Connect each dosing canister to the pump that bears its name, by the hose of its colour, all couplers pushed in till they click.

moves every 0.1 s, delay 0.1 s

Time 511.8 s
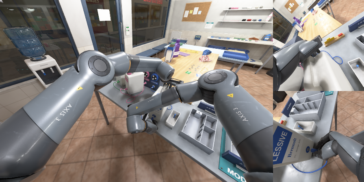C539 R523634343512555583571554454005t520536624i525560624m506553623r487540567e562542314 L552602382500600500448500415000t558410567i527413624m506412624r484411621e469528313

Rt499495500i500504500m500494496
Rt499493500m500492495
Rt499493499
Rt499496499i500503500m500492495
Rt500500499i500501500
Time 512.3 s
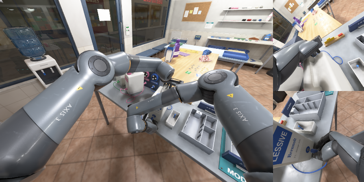C539 R523634343512555583571554454011t519528624i525564624m506548620r487540567e562542313 L552602382500600500448500415000t558410567i527413624m506412624r484411621e469528313

Rt501504500m500496496
Rt501505501i500499500m500498497
Rt501505501m500500498
Rm500501500
Rt501507500
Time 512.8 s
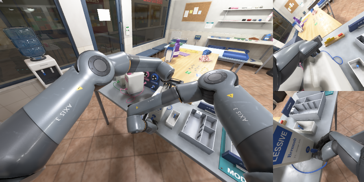C539 R523634343512555583571554454009t519531625i525564624m506549618r487540567e562542313 L552602382500600500448500415000t558410567i527413624m506412624r484411621e469528313

Rt501508499m500499501
Rt501509499m500498501
R501500500t501508498m500496500
hold
hold
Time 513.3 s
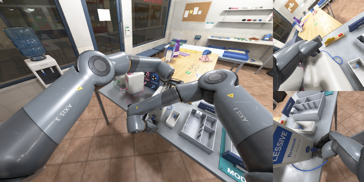C539 R523634343512555583571554454004t520536625i525565624m506549621r487540567e562542313 L552602382500600500448500415000t558410567i527413624m506412624r484411621e469528313

R501501500499503501500t499495499m500501498
R501501500498505501500t499491499i500497499m500502498
R501501500498505501500t499490499m500504498
R500501500498505501500t499494500i500499500
R500501500499503501500t500502500i500501500m500502500
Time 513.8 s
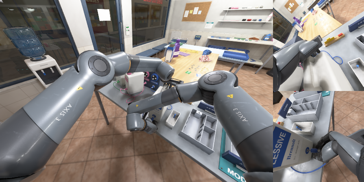C539 R523634343517558580566553447013t519527624i525562623m506551618r487540567e563544313 L552602382500600500448500415000t558410567i527413624m506412624r484411621e469528313

R499500499500501501500t501505501m500499501
Rt501505500i500501500m500498501
R500500500m500497501
Rt500502500
hold
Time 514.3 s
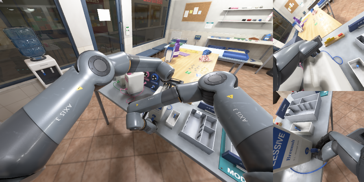C539 R523635343517558580565554447008t519532624i525564623m506550619r487540567e563544313 L552602382500600500448500415000t558410567i527413624m506412624r484411621e469528313

hold
R500499499
R500498498t500501500
R500498498
Rt500502500
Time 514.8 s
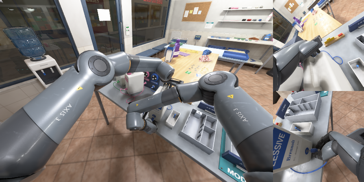C539 R523634343517558580565554447007t519533624i525564623m506549620r487540567e563544313 L552602382500600500448500415000t558410567i527413624m506412624r484411621e469528313

hold
Rt501503500m500500499
Rm500499499
Rm500499498
R501500499t500501499
Rm500498499
R501499499t500500498m500498500
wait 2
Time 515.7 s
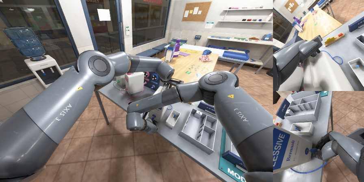C539 R523634342517558580565554447007t519533624i525564623m506548619r487540567e563543313 L552602382500600500448500415000t558410567i527413624m506412624r484411621e469528313

hold
Rt501508501i499490499m500502501
Rt501509501
Ri499489498m500502501
Ri499487496m500501499
Ri499487496m500499498
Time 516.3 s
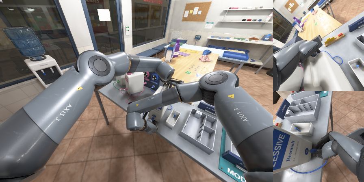C539 R523634342517558580565554447004t519534625i525560624m506550620r487540567e563543314 L552602382500600500448500415000t558410567i527413624m506412624r484411621e469528313

Rt502508498m500498497
hold
hold
hold
R500501502500502500500 L499502498
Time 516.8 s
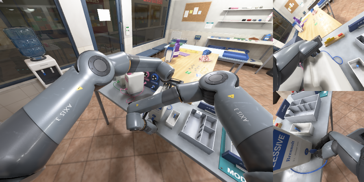C539 R523634342517558580565554447004t519533626i524558624m506550619r487540567e563543314 L552602382500600500448500415000t558410567i527413624m506412624r484411621e469528313

R499502503501503499500 L497503496
R499502504502503499500 L497504496
R499502504501503499500 L497504496
R500502503501502499500
L499501500
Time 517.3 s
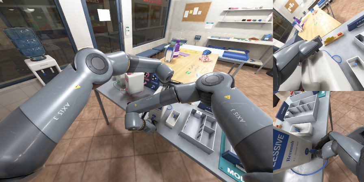C539 R523634343522556580563554444004t519533626i524558624m506550618r487540567e561545314 L551603380500600500448500415000t558410567i527413624m506412624r484411621e468527313

hold
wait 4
L501501501
hold
hold
hold
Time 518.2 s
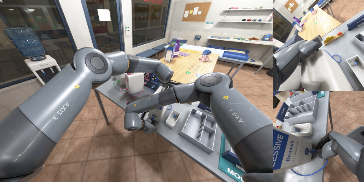C539 R523634343523555580563554445004t519533626i524557624m506550618r487540567e561545314 L551603380500600500448500415000t558410567i527413624m506412624r484411621e468527314

R502501504 L499505499
R503502506 L498508497
R504502508 L498507496
R505501509 L498504496
R506501509 L497505496
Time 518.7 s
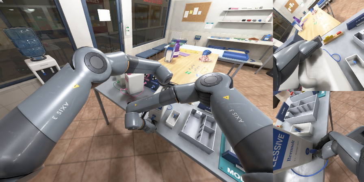C539 R524635344523555580563554445004t519533626i524557624m506550618r487540567e561545314 L550605379500600500448500415000t558410567i527413624m506412624r484411621e467526314

R505501508 L497506494
R505501509m500499501 L496507493
R506501511500501500500m500498502 L495509492
R506500511m500497502 L494511491i500501501m500503500r500502501
R506500512m500496501 L494514490i500502502m500505500r500503501
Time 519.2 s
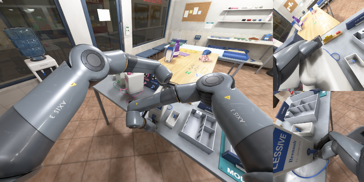C539 R525635346523556579563554444006t517531626i524557624m506550621r487540567e562545314 L549604377500600500447499415000t558410567i527411624m506410624r483409621e466525313

Rm500496499 Li500505502m500507500r501505502
R504499507m500496497 Li499507501m500510500r501507501
Li499507499m500511500r501508500
hold
hold
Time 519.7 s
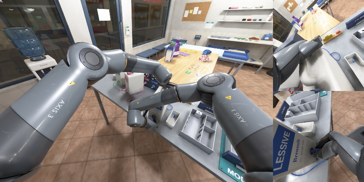C539 R526636347523556579563554444003t517533626i524557624m506547620r487540566e562545313 L548605377500600500448500415000t558410567i527413625m506413625r484412622e465524313

hold
R501498503 L499505496i500499500m500499499r500498499
R500498501 L502499500i500498500m500498499r500496498
L502498500i500498499m500498498r500495498
Lr500498499
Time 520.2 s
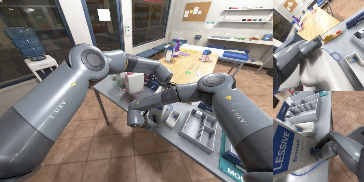C539 R526636347523556580563554444003t518533626i524558624m506547620r487540566e563545314 L549604377499600499448499415000t558410567i527412625m506412624r483409620e466525313

R501499501 Li500501500m500501500r500501501
Lm500501501
L501500500r500502501
hold
Rt500485499i501508500m500513505 L500500500
hold
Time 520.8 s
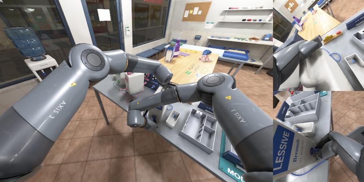C539 R526636347523556580563554444006t518531625i525558624m506549621r487540566e563545314 L550604377500600500448500415000t558410567i527413625m506412624r484411621e466525313

Rt499484498i501508500m500513504
Ri501509500m500512502
Rt500502499i501506500m500510501
Rt501506500i500503500m500506500
Rt501507500
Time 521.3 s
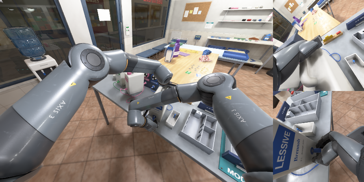C539 R526635347523556580563554444034t517518624i526570624m506568625r487540566e563545314 L549604377500600500448500415000t558410567i527413625m506412624r484411621e466524313

Rt501505500m500500499
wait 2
Rt500501500
R500499500
R499498497498499501500
R497497494496497503500
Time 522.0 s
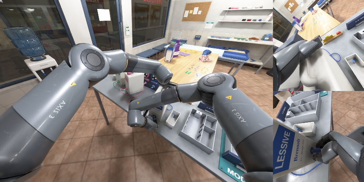C539 R526635347523556580563554444028t518525624i526570624m506568624r487540566e563545313 L549604377500600500448500415000t558410567i527413625m506412624r484411621e466524313

R496497494496497503500
R497497494496498502500
R498498496
R499500498499499501500
Li500501500
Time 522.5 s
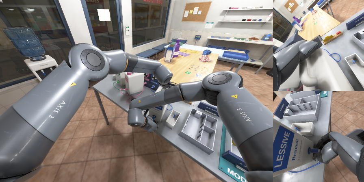C539 R524634344517562577563553443028t518525624i526570624m506568624r487540567e566543313 L549604377500600500448500415000t558410567i527412625m506412624r484411621e466524313

Lm500501501
hold
hold
R501499499 Lm500501499
R501498498
Lm500501498
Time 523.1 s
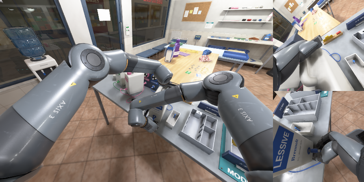C539 R525634344517562577563553443028t518525624i526570624m506568624r487540567e566543313 L549604377500600500448500415000t558410567i527413625m506412625r484411621e466524313

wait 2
Li500501501m500501501
Rt501507500i499493500m500493500 Lm500501502
Rt502513500i499490499m500486496 Lm500501503
Ri499489499m500486495 Li500501500
Ri499489498m500486494 Li500501499
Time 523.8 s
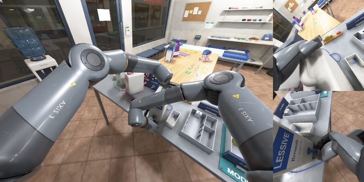C539 R525634344517562577563553443009t520534624i525561624m506557622r487540567e566543313 L549604377500600500448500415000t558410567i527413626m506412626r484411621e466525313

Rt501508499i499489497m500487494 Li500499498m500502499
Rt502512498i499488497m500487493 Lm500502497
Rt503518496i499488496m500486491 Lm500499497
Rt504523493i499487495m500486490 Lm500499497
Rt505526491i499485494m500486490 Li500501501m500500498
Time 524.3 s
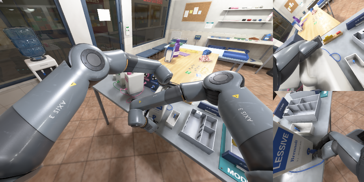C539 R524634344517562577563553444005t520532626i524557624m506552621r487540567e566543313 L549604377500600500448500415000t558410567i527412624m506412624r484411621e466525313

Rt504526491i498484493 Lm500501499
R501500501 Lm500502502
Lm500504503
Li500502501m500506504
L499501500m500506503
R502500503 L498504498i500503501
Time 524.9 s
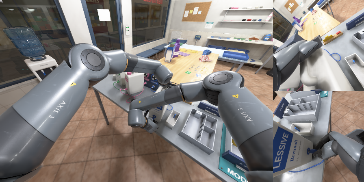C539 R524634344517561577563553444004t520533625i524557624m506552620r487540567e566543313 L550604377500600500448500415000t558410567i527412625m506413626r484411621e466524313

R504500505 L497507496m500504499
R505500507 L496508495i500503499m500502497
R506500508 L495509493i500502499m500499497r500501500
R506500510t501506498i499489496m500494496 L494510491i500503499m500500497r500504500
R506500510t503511496i499484493m500490493 L493511490i500507499m500504497r501507500
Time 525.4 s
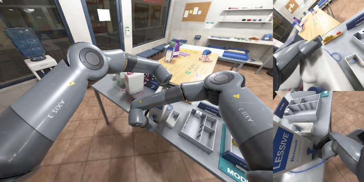C539 R525634344516562577563553444004t519533625i524556624m506552620r487540567e566543313 L549605377500600501448501415000t558410567i528409624m506408625r483408621e465524313

R507500511t504516493i499484492m500487490 L493512489i499513500m500510498r501513500
R507499513t506522491i499484492m500486490 L492514488i499516500r502518500
R507499515t507529489i499484492m500486489 L492516487
R508498515t508533488 L491518485
hold
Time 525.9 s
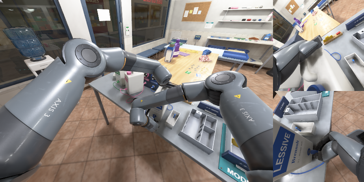C539 R526635346516563576563553443005t516530624i524554622m506550619r487540567e567543313 L548603376501600502447502415000t558410567i528406623m506405623r483406620e464522313

hold
hold
hold
hold
R505497511 L491528486
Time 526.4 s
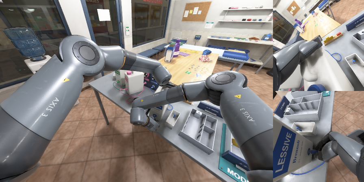C539 R526635346516562577563553444005t516531624i524555622m506552620r487540567e567543312 L548603376502600504447504415000t558410567i528405623m506405623r483405620e463520312

L492533486
Re512513498 L492534485
R500500501500500500500e500500500 L499499501500500500500
hold
hold
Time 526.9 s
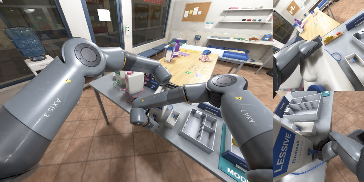C539 R526635345515562577564553444005t516531624i524554622m506551620r487540567e567543312 L548603377501600504446504416000t558410567i527412624m506411623r484412621e464522312

Li499511500m500505499
Lm500506499
L498501495m500507498
L500502499
L501502500m500506499
